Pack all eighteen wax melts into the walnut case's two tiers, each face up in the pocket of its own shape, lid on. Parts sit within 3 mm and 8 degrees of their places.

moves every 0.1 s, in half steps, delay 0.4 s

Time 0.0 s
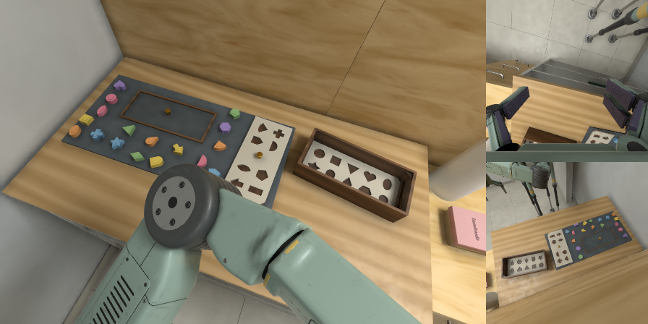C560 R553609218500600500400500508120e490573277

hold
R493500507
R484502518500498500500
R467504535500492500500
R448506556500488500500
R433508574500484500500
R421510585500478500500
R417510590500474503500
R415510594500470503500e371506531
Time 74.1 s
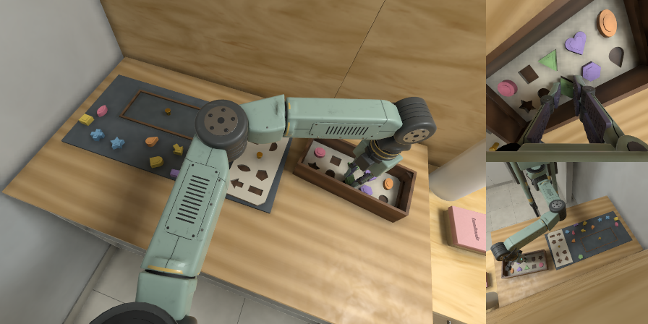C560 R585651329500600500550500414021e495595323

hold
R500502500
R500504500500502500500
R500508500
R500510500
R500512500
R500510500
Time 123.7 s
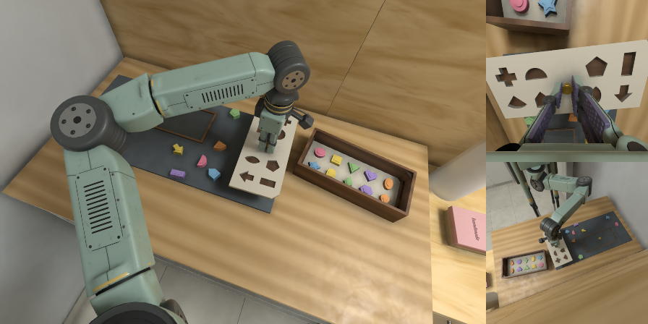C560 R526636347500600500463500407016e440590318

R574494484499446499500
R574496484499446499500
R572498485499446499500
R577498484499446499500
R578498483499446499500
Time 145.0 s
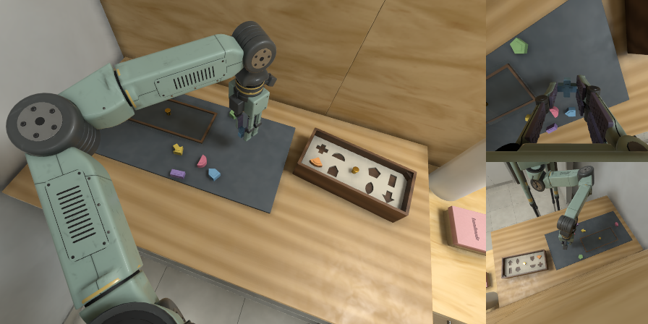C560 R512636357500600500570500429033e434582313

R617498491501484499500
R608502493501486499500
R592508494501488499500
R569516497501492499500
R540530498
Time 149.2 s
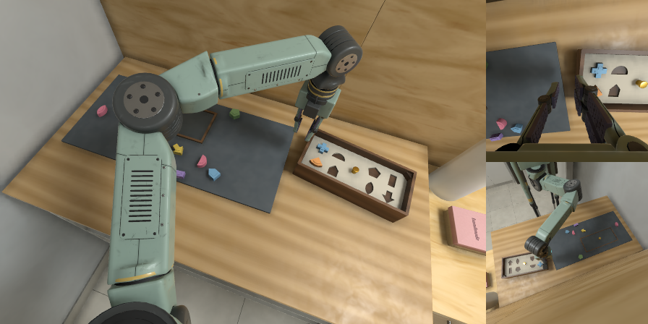C560 R546636358500600501589500455027e466580321

R378508527500496500500
R378508527
R378508527499498501500
R378510527499498501500
R378510527499496501500
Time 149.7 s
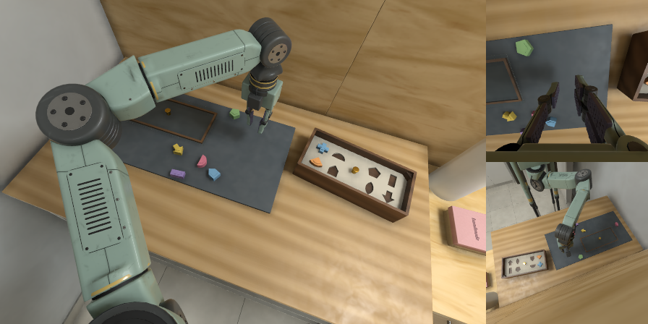C560 R513638364500600500590500457027e440582315

R381508524
R382508525501498501500
R381508527501498501500
R379508525500496500500
R379506525
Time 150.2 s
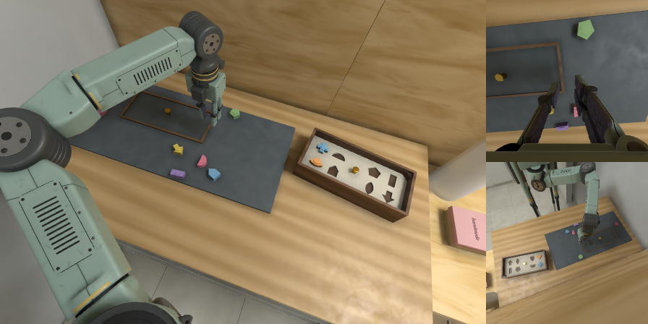C560 R480640371501600500591499459027e421584305

R381508527501498501500
R381508527500498503500
R379508525
R379508525501498501500
R379510525501496501500
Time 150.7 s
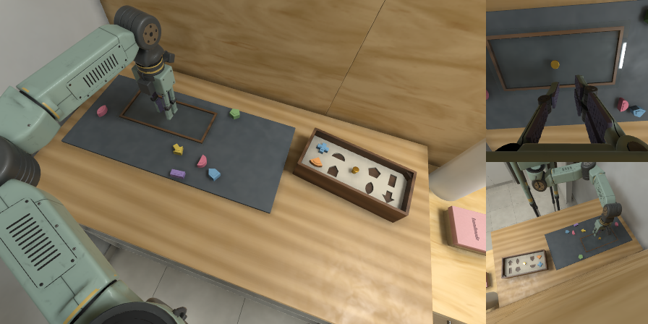C560 R447642377501600500592499461027e409587296

R381512527
R395514524
R413514520
R438516513
R462516509
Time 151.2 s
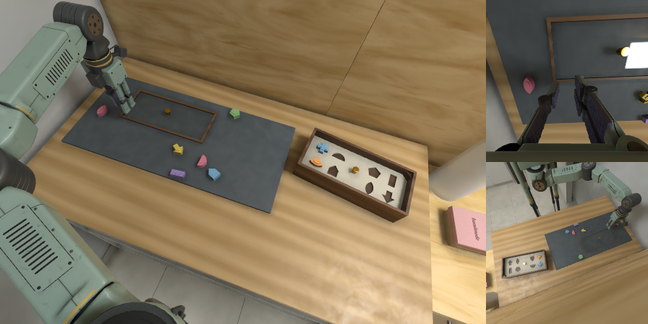C560 R414644383501600500593499463027e406591294

R480514505
R491510506
R497506503
hold
hold
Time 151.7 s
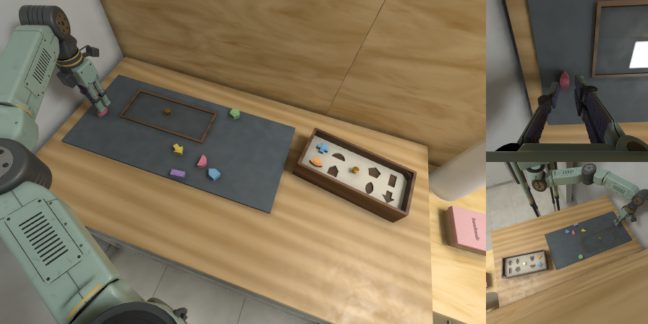C560 R395649387501600500593499464027e409595298

hold
hold
R501508501
R501516501
R501520501
R500518500
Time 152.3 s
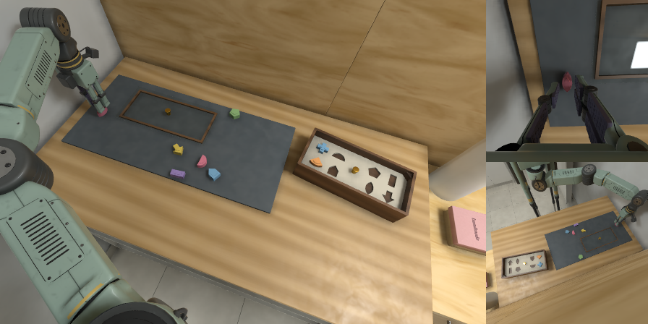C560 R395650387500600500593500463027e409596298

R500514500
R500512500500498500473
hold
R500504500
hold
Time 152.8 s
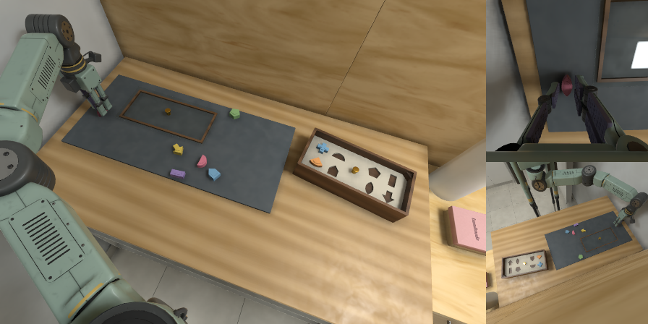C560 R395654387500600500593500463027e409597298

hold
R500486500
R501470499
R514448495
R533436488500502500500
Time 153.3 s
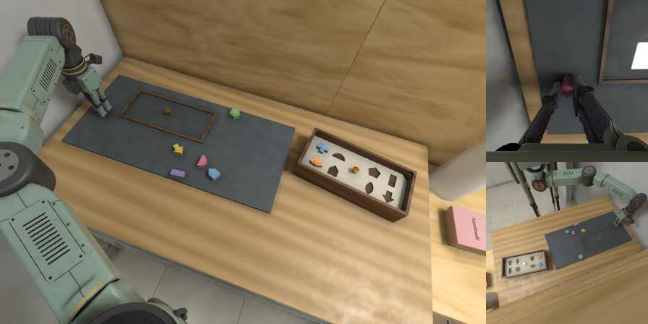C560 R395655387500600500593500464019e409598298

R565446478
R594466467
R612482460
R616490459499502499500
R619494459
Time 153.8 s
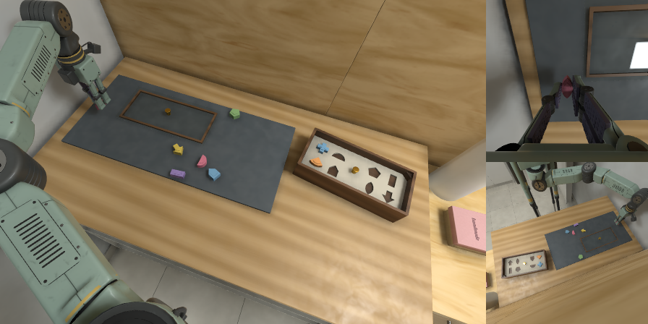C560 R400644386499600501593501464018e408593297

R618494460497502497500
R619496459
R619496459499502499500
R622496459
R618496460500502497500
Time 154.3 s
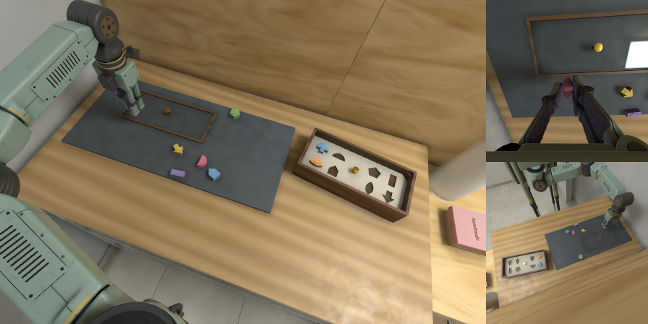C560 R431640376499600501593501462018e404587290

R618496460500504497500e525496526
R618494460499504499500
R618494460
R618496460499502499500
R616496459499504499500
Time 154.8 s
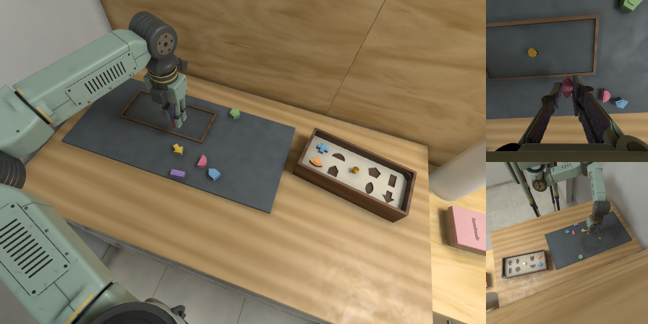C560 R463638365499600501592501461018e408583292

R616496459
R615496460501502499500
R615496460501504499500e569494539
R616494459e574520548
R618494460499502499500e581522546
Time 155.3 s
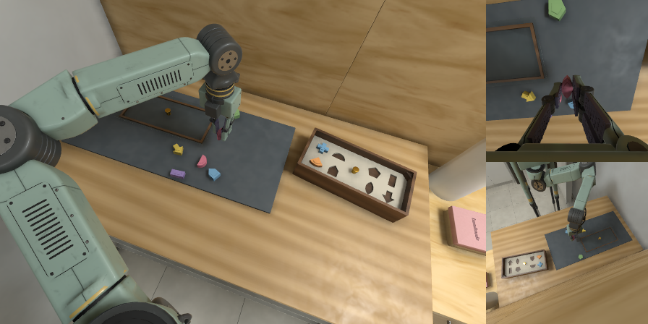C560 R495637355499600500591500458018e420580303

R616496462499502499500e589504536
R616496459500504500500e596494529
R616496459
R616496459501502499500
R616496459500502497500
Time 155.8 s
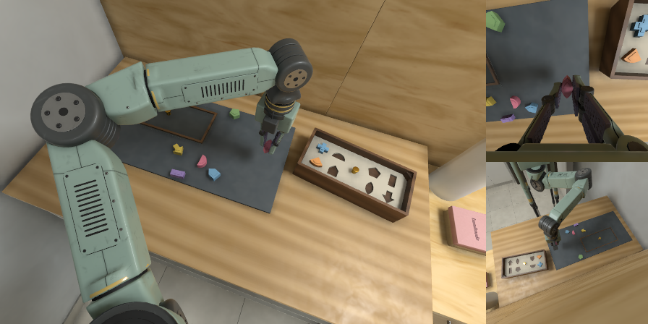C560 R527636345500600500590500456018e440580315

R616494459
R619494459501502499500
R616498459501502499500
R608502462501502499500
R601504466
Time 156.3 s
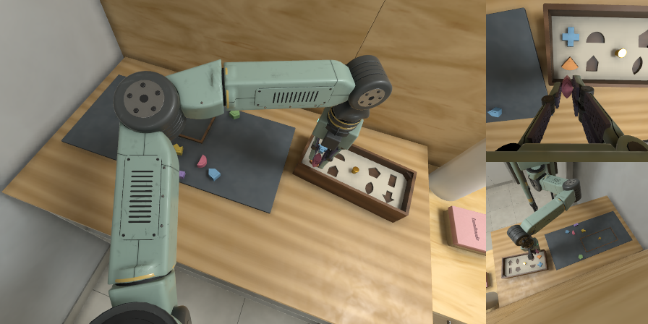C560 R559635334500600499589500454018e468579321

R578508474
R555516482
R533530490500502497500
R518540496
R507540499
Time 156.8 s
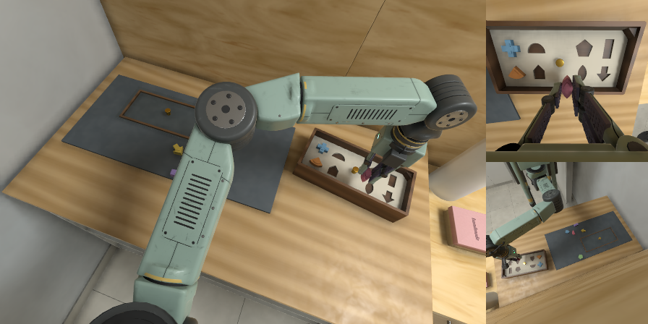C560 R589635324499600500588501452018e498580318

R501534499
R500522500
R499512501
R499506501
hold
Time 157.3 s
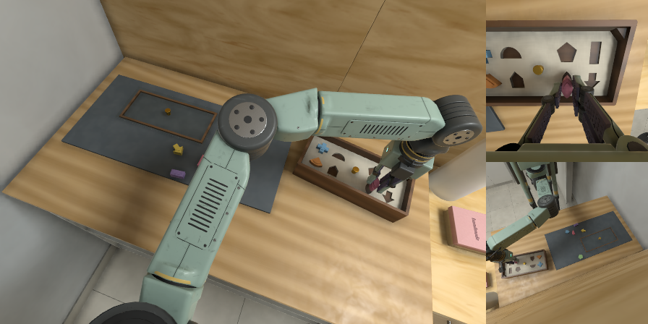C560 R596643322500600500588500452018e506584317

hold
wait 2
R500502500500496500500
R500504500503492500500
R500508500
R501510499500498500500
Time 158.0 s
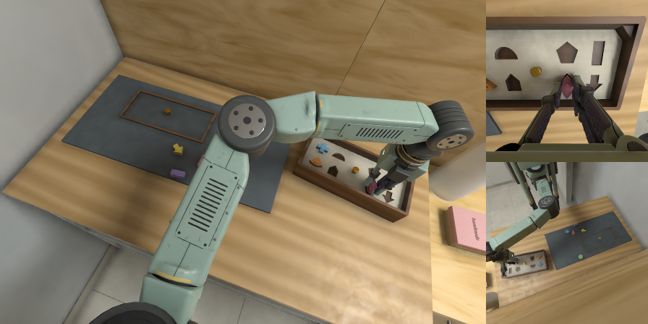C560 R596646322500600500588500452018e505586317

R500512500
R500510500
R500506500
hold
hold
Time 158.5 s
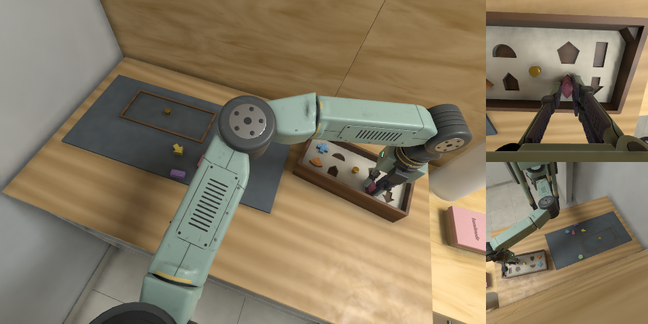C560 R596648322500600501589500455018e506586317

R500500500500500500510
R500500500500500500506
hold
hold
hold
hold
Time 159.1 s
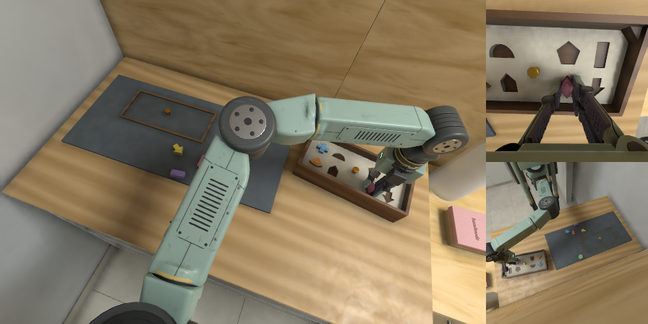C560 R596649322500600501589500455020e506587317

R500486500
R499468501
R489448503
R474440505500502500519
R442454515500504500500
R409480522500506500500
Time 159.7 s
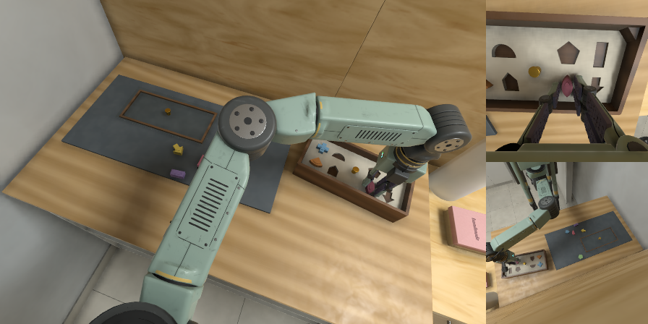C560 R596647322500600501589500455025e506586317

R387496530499508501500
R378502530499510501500
R375508530499512501500
R377510531499512501500e383512506
R375512532499514501500
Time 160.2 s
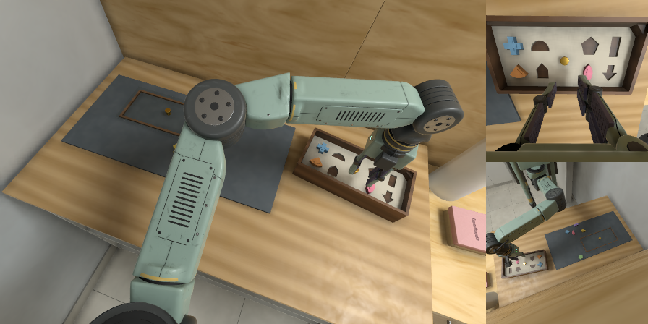C560 R581636326501600501588500452041e493579319

R374512531499514501500
R375512530499514501500
R374512531499516501500
R374512531499516501500
R377512531500516503500
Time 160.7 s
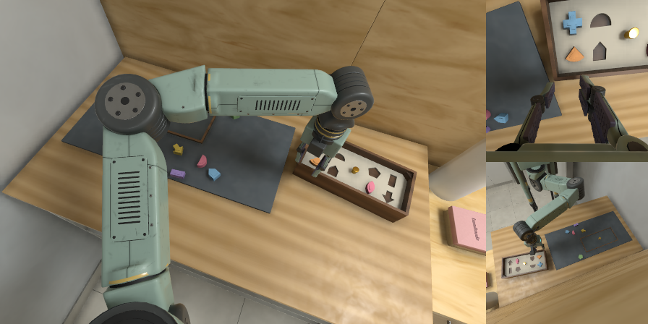C560 R547638333501600501582500442044e460580321

R377510531500516503500
R375510530499514501500
R378510530499512501500
R375512532499512501500
R375512532499512501500
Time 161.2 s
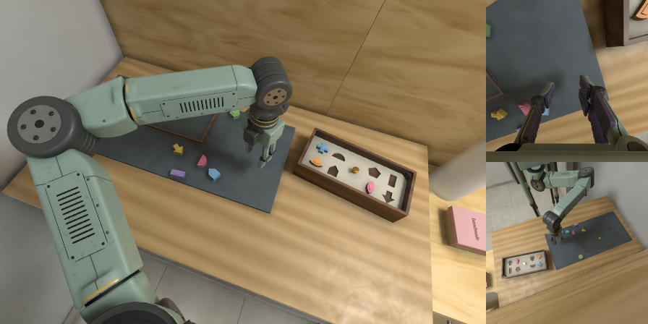C560 R513641341501600501572500431044e430584312

R378514530500512503500
R394516526501508501500e452528454
R409518522500506500500e462526461
R433518518
R457516511500502503500
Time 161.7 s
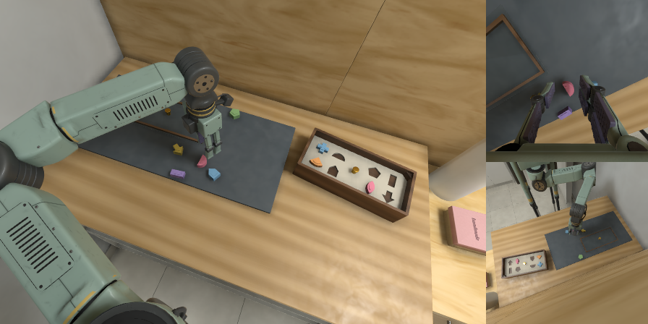C560 R479644348501600500563499423044e408590296

R479514507
R491512503
hold
R500502500
R500500500
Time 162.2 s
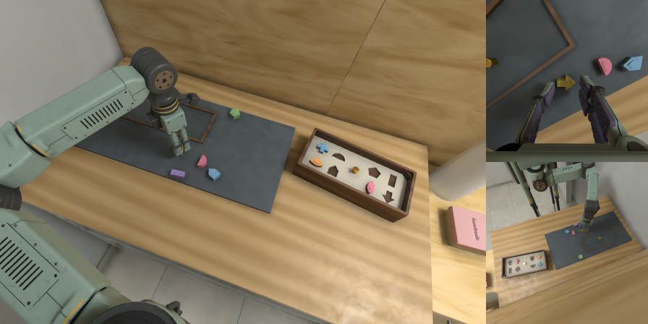C560 R460649353500600500560500420044e400596286

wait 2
R500506500
R500514500
R500520500
R500518500
R500514500
R500510500
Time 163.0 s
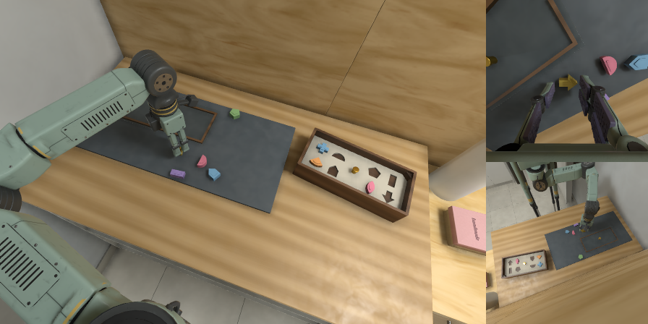C560 R460650353500600500560500420044e399596286

R500506500
hold
hold
R500500500500500500483
R500502500
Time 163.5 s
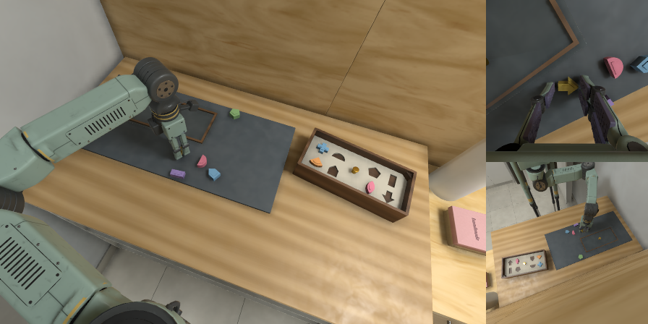C560 R460654353500600500560500420044e399598286

hold
hold
hold
hold
R500500500500500500494
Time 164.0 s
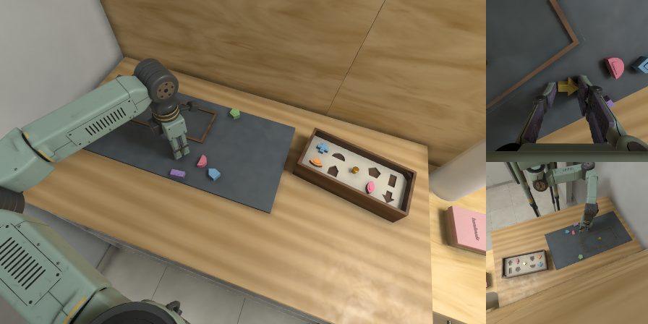C560 R460655353500600500560500420034e399599286

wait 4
R500484500
R503468500
R517450495500504500500
R537442489500506500500
R571452481500510500500
R601470474500516500500
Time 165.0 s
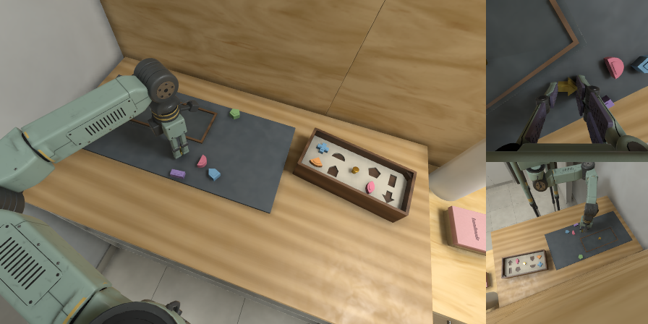C560 R460654353500600500560500420031e399598286

R618482469500520500500
R621490466499522499500
R623492466499526499500
R623492466499530499500
R622492467501530499500
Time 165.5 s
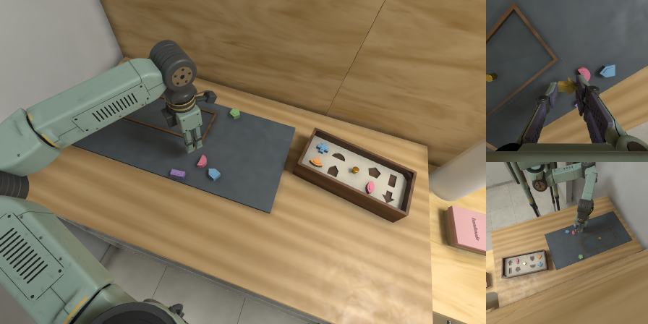C560 R474641349500600500553501415031e405591292

R622492467501532499500
R625492468499534499500
R623494466499534499500e603504548
R623494466501534499500
R623492466501534499500
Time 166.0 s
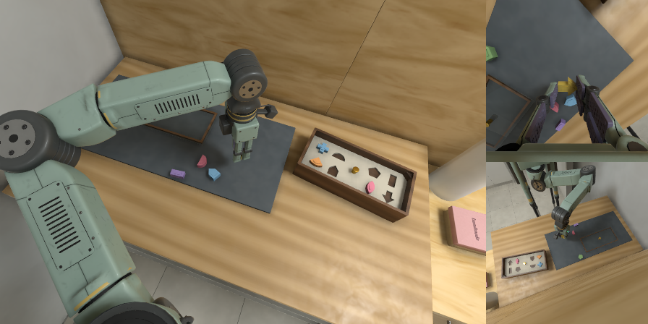C560 R507639341499600500531500405031e424587308

R622492467501534499500
R622492467500534497500
R622492467500532497500
R622494467501530499500
R622494467501528499500
